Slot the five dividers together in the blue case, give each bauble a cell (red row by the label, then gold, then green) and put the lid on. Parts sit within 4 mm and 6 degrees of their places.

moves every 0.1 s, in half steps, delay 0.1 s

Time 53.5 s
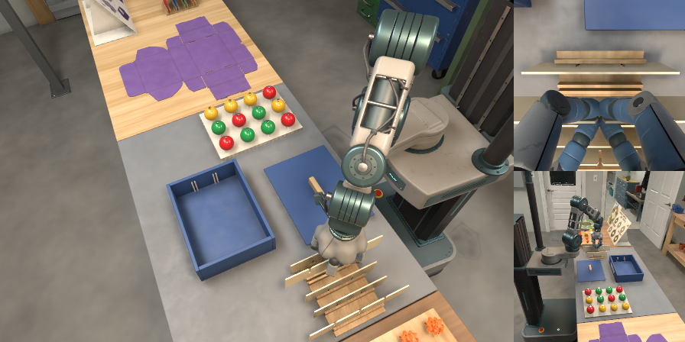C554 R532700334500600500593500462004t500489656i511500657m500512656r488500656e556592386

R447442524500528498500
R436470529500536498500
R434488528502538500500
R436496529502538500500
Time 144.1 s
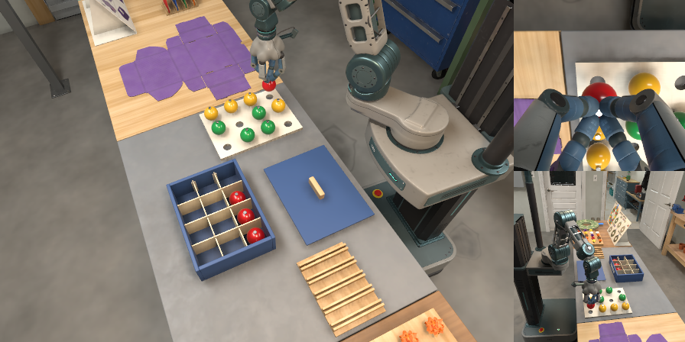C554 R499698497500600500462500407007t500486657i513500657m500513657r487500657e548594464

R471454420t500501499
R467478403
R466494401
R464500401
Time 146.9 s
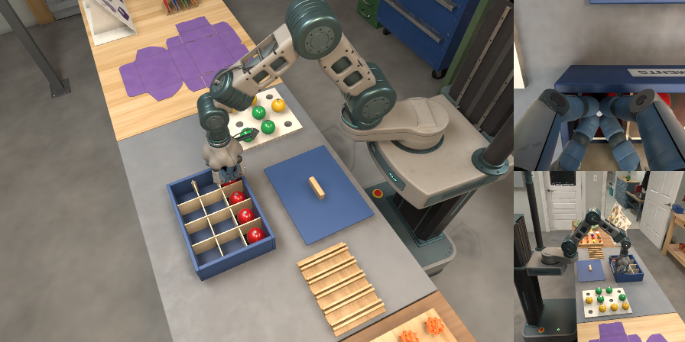C554 R465710404500600500462500407007t500486657i513500657m500513657r487500657e522602415

R500498500t500500501i501500500m500500501r501500500
Rt500498500i502500500m500502500r498500500
Rt500497500i503500500m500503500r497500500
Ri502500500
Rm500503500r497500500
R500496500t500497500i503500500m500504500r496500500
R500472500
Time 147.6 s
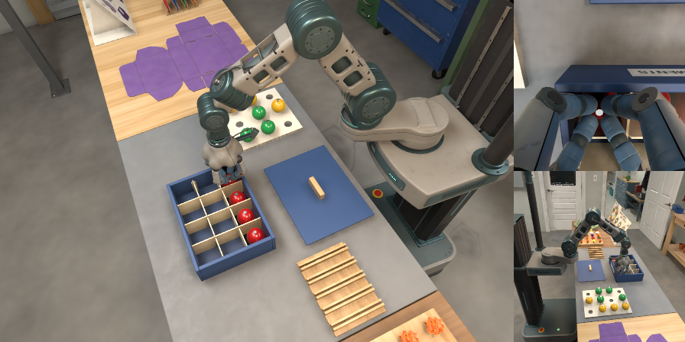C554 R465710404500600500462500407013t500483657i516500657m500516658r484500657e522602415

R497448506i503500501
R490442535
R480452568
R473472593
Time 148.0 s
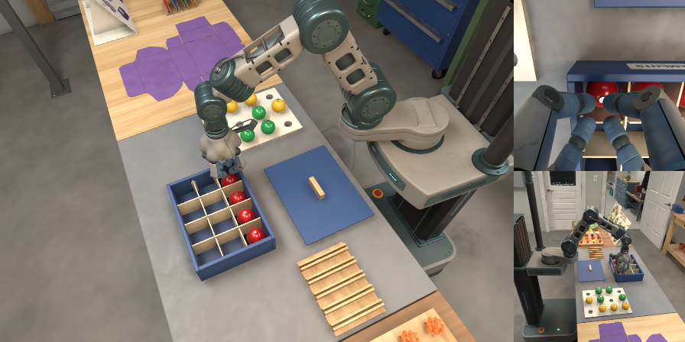C554 R465702406500600500462500407019t500481657i519500657m500519658r481500657e526599418

R469490603
R469500607
R467502609
R467502609
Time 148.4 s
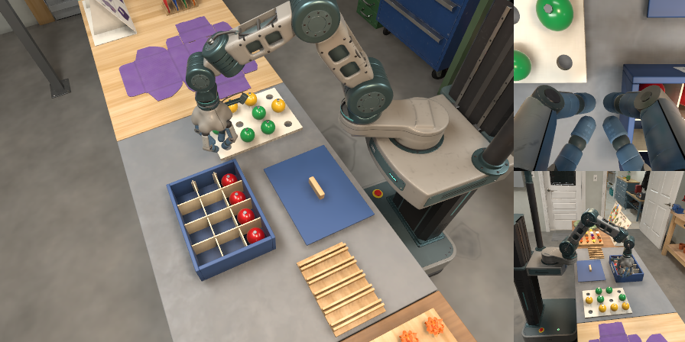C554 R458698427500600500462500407019t500481657i520500658m500519658r481500657e523601428

R469502607
R469502607
R469504607
R469510607
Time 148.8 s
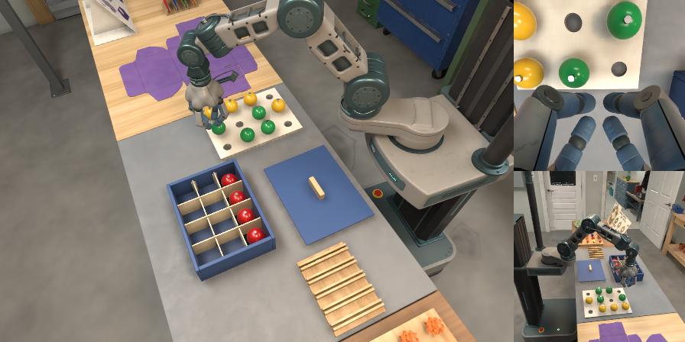C554 R452698450500600499462500407019t500481657i520500658m500519658r481500657e518606440

R470514601
R474514583
R481512560
R490506531
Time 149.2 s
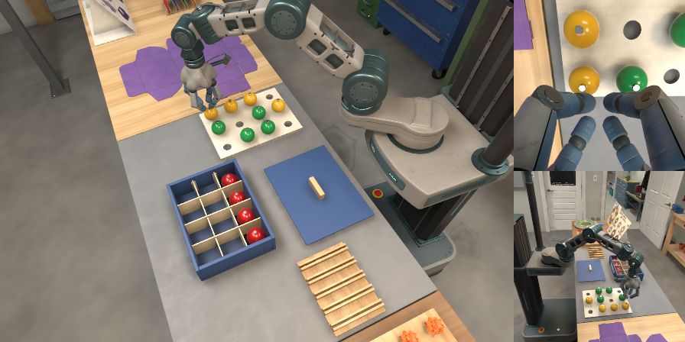C554 R446701472501600499462500407019t500481657i520500658m500519658r481500657e512615452

hold
hold
hold
hold
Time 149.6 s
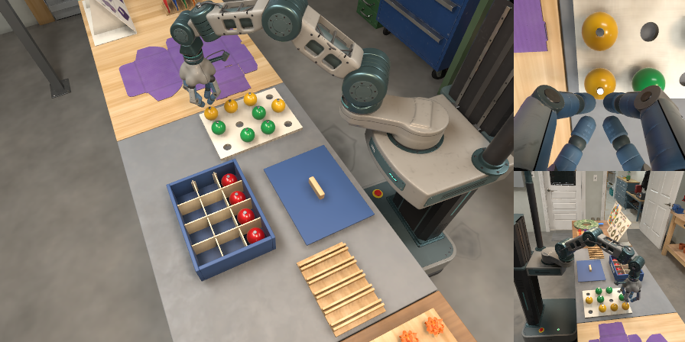C554 R445701476500600500462500407019t500481657i520500658m500519658r481500657e511618454

hold
R510520503
R519540506
R517546506
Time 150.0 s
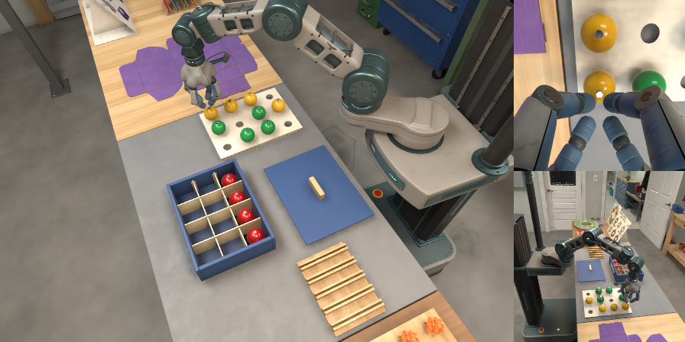C554 R446704476500600500462500407019t500481657i520500658m500519658r481500657e511617454

R508538503
R500522500
R500508500
hold
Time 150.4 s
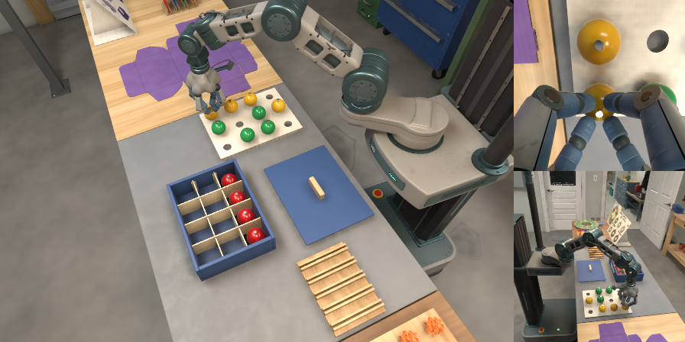C554 R447711477500600500462500407019t500481657i520500658m500519658r481500657e511619455

hold
Rt500504500i494500500m500495500r505500500
hold
Rt500504500i494500500m500495500r505500500
Rt500504501i494500500m500494500r505500500
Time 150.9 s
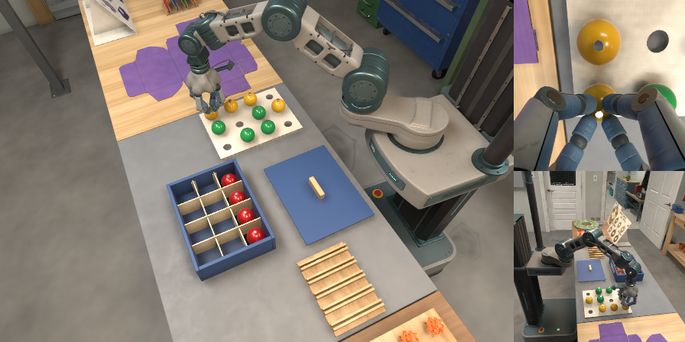C554 R447711477500600500462500407014t500484657i516500658m500516658r483500658e511618455

Rt500504500i498500499m500494499r501500499
R500502500t500501500i496500499m500497499r503500499
Rt500502498i495500497m500495497r504500498
hold
hold
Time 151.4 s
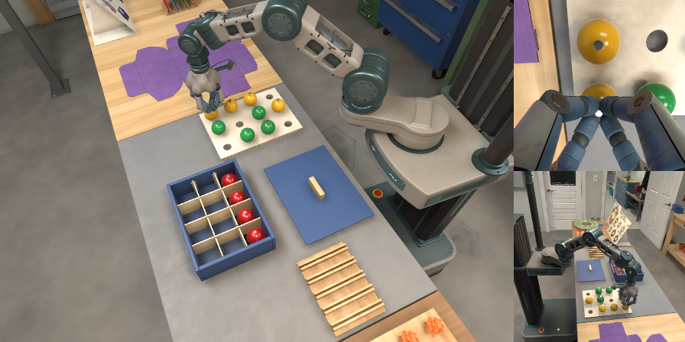C554 R447710476500600500462500407007t500487657i513500658m500513658r486500657e511618455

hold
R500502500
R500500500
R500498500
R500492500
R500470500
R500446498
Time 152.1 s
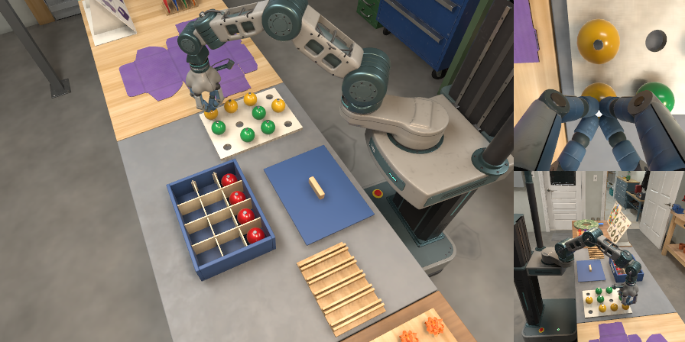C554 R447709476500600500462500407007t500487657i513500657m500513657r486500657e511618455

R502422486
R506412466
R512430437
R517458411
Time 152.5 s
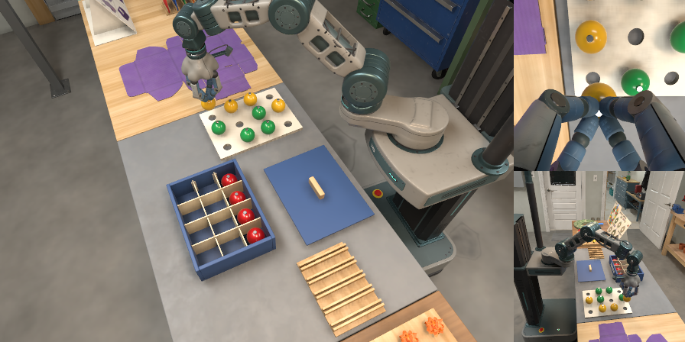C554 R448693472499600500462500407007t500487657i512500657m500513657r486500657e515612452

R516482397
R519494394
R521500394
R519500392
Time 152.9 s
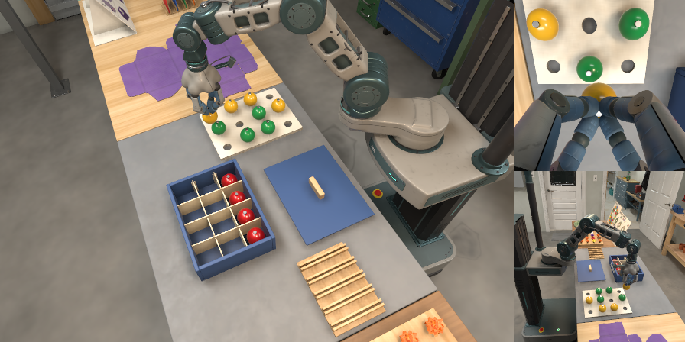C554 R452689450499600500462500407007t500487657i512500657m500513657r486500657e520604441

R519500392
R519500394
R521500394
R519498394
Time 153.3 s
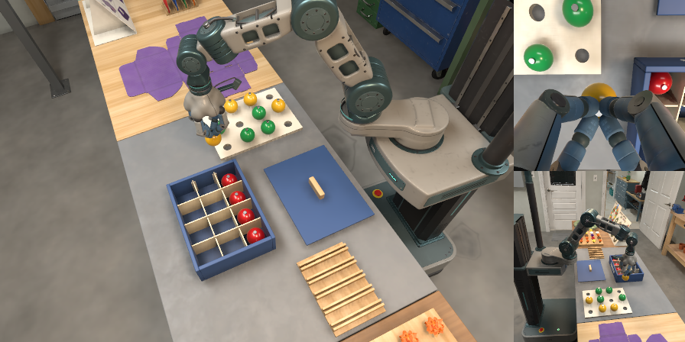C554 R456690427500600500462500407007t500487657i512500657m500513657r486500657e524600429

R519498394
R519500394
R521502394
R519500394
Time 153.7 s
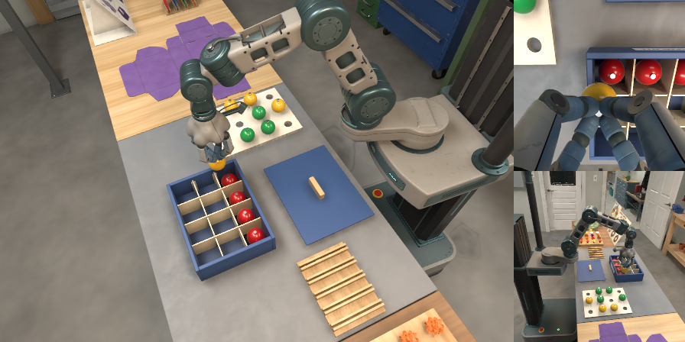C554 R460690404500600500462500407007t500487657i512500657m500513657r486500657e526599418

R519498394
R519500394
R521500394
R519500394
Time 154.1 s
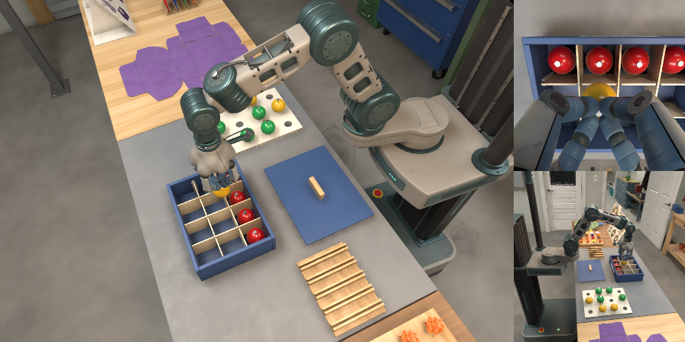C554 R464689382500600500462500407007t500487657i512500657m500513657r486500657e527599406

R519500394
R518504397
R517518407
R515536423
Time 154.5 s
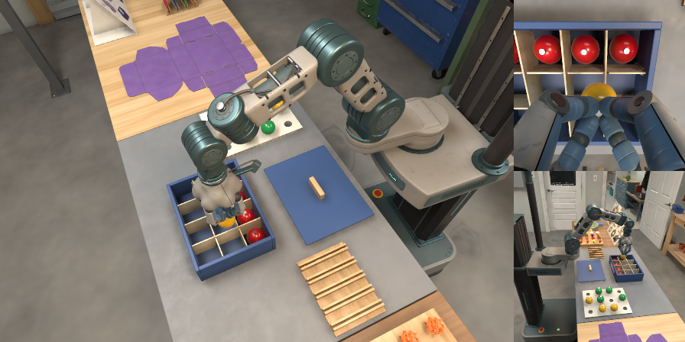C554 R468690359500600500462500407007t500487657i512500657m500513657r486500657e528602394

R508560455
R502576482
R500572498
R500556500
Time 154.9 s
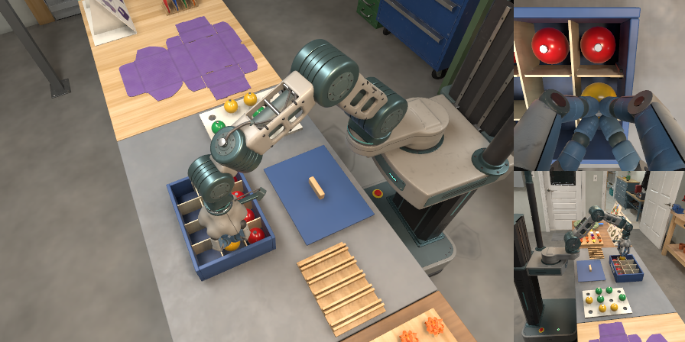C554 R469703351500600500462500407007t500487657i512500657m500513657r486500657e525607386

R500536502
R500522502
hold
R500502500
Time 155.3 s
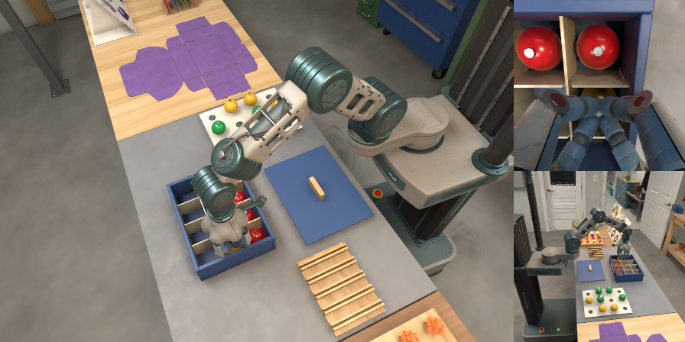C554 R469710351500600500462500407007t500487657i512500657m500513657r486500657e522609385

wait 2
Rt500501500i498500499m500499499r502500499
R500500500t500501500i500500501m500501500r500500499
Rt500498500i502500500m500502500r498500500
Rt500496500i504500500m500503500r496500500
hold
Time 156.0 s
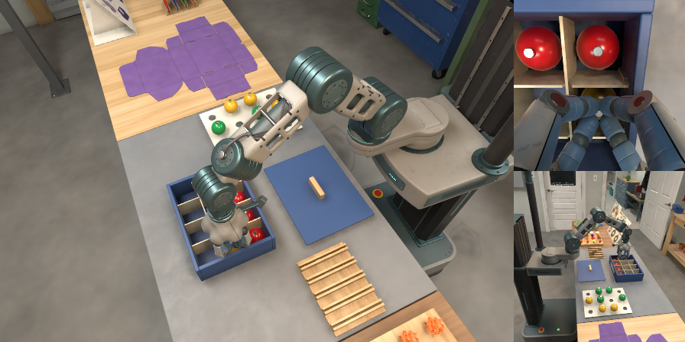C554 R469710351500600500462500407009t500486657i514500658m500514657r485500657e522609385

Rt500498500i503500500m500503500
R500494500t500497500i504500500m500504500r497500500
R500472500r498500500
R499448506
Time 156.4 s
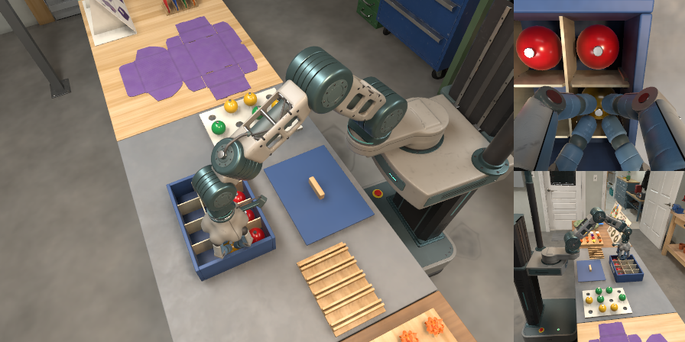C554 R469709351500600500462500407017t500482657i518500658m500518657r481500657e522609385

R498442536
R496450570
R495470594
R493490606
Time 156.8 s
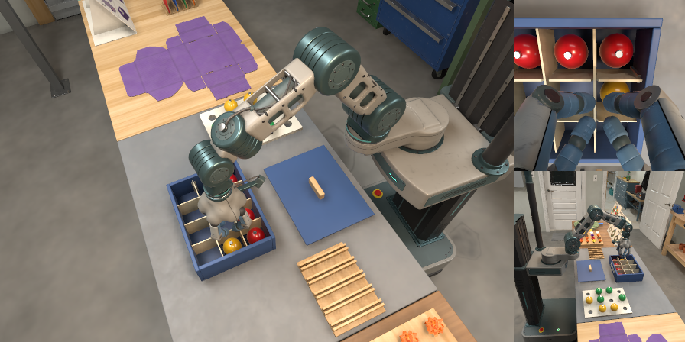C554 R468698361499600500462499407020t500481657i519500658m500519657r481500657e526604391

R493500610
R493500610
R495500610
R495500610
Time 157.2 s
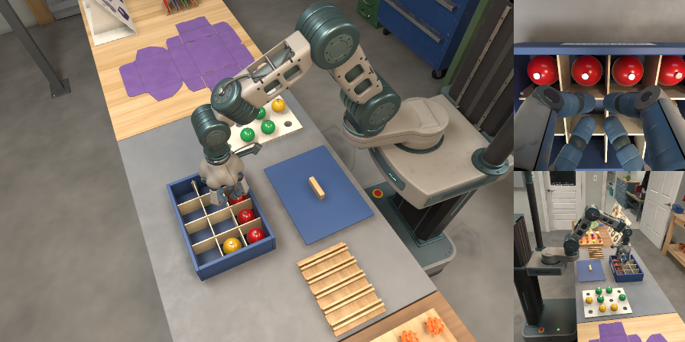C554 R467698384500600499462499407020t500481657i519500658m500519657r481500657e527600404

R493500610e500494564
R493500610
R493500610
R493500610
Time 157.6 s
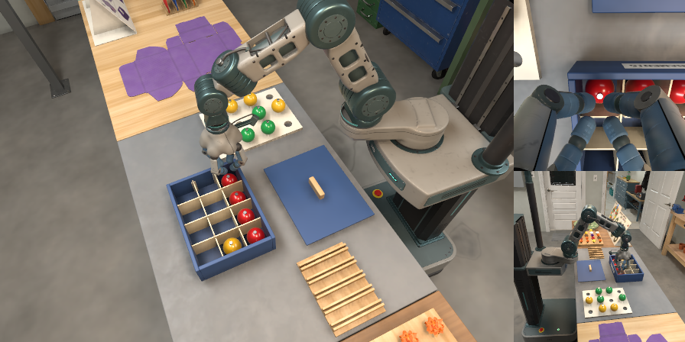C554 R466698407500600499462499407020t500480657i519500658m500519657r481500657e528598418

R493500610
R493500610
R493500610
R493500610
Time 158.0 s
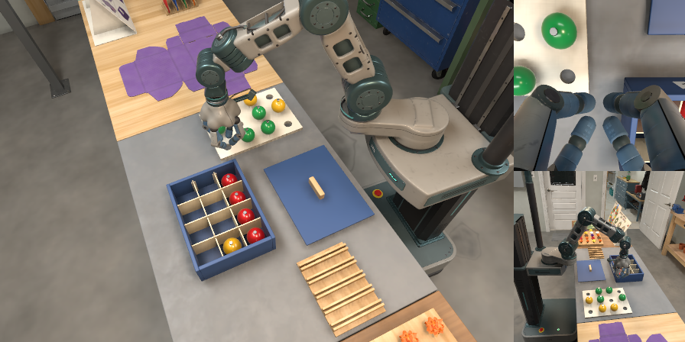C554 R465698431500600499462499407020t500480657i519500658m500519657r481500657e528598430

R493500610
R493500610
R493502610
R493506610502502500500
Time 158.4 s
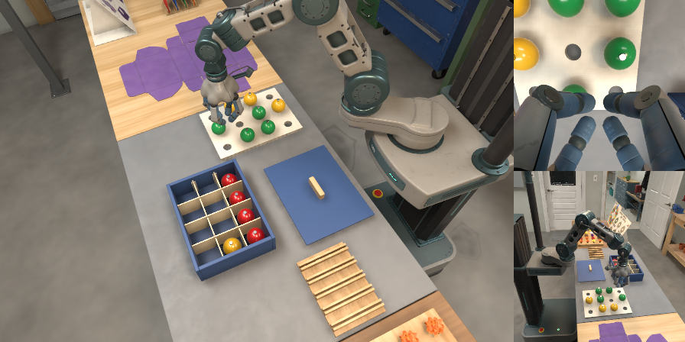C554 R463698454500600499462500407020t500480657i519500658m500519657r481500657e527600441

R493510608
R493512604
R496512584
R497512562
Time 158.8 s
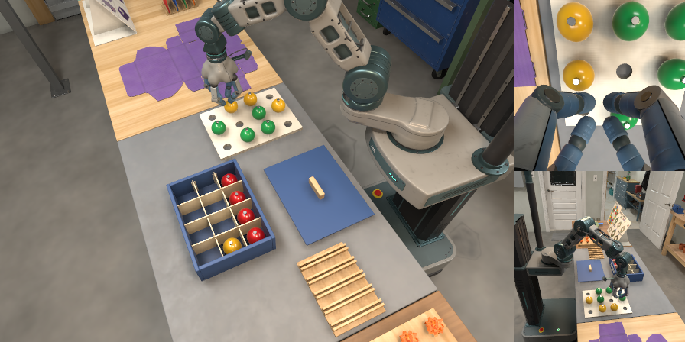C554 R462700477500600500462500408020t500480657i519500658m500519657r481500657e524604453

R498506532
hold
hold
R500500498500500500500
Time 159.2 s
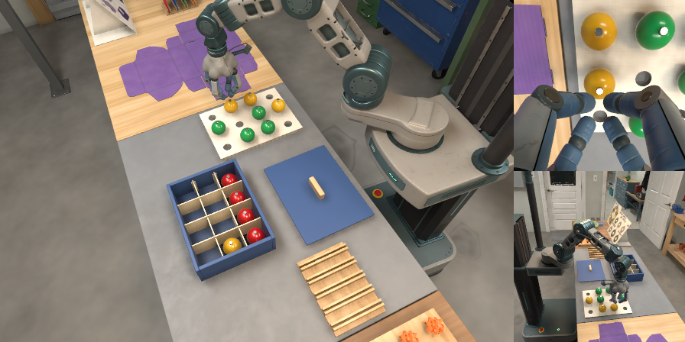C554 R462701483500600500462500408020t500480657i519500658m500519657r481500657e523607458

hold
R502504500
R510520503
R519538508
R515544508
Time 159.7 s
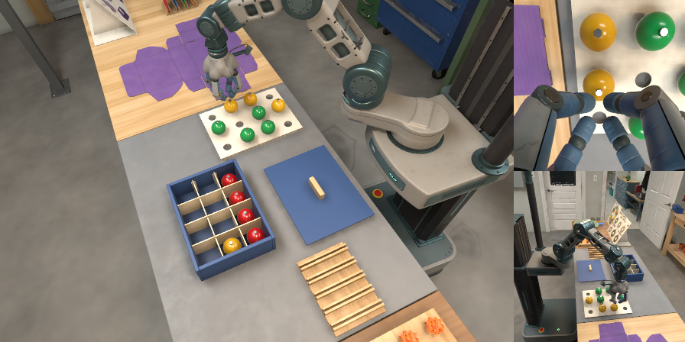C554 R463703483500600500462500408020t500480657i519500658m500519657r481500657e523607458

R506538503
R500522498
hold
hold
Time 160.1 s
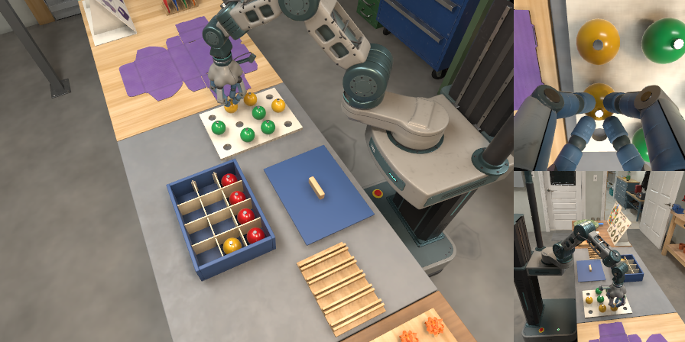C554 R464711484500600500462500408020t500480657i519500658m500519657r481500657e521608460

hold
R500500500t500504500i495500500m500495500r505500500
hold
Rt500504500i495500500m500495500r505500500
Rt500505500i494500500m500495500r505500500
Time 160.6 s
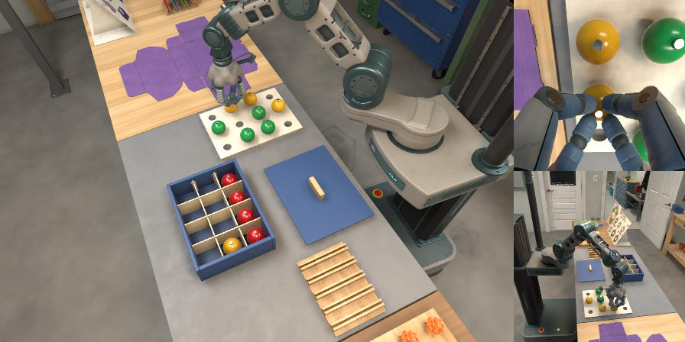C554 R464711484500600500462500408014t500483657i516500658m500516657r484500657e521608460

Ri494500500m500495500r500500499
Rt500501499i497500498m500497498r503500498
Rt500501499i496500497m500497498r504500498
Rt500501499
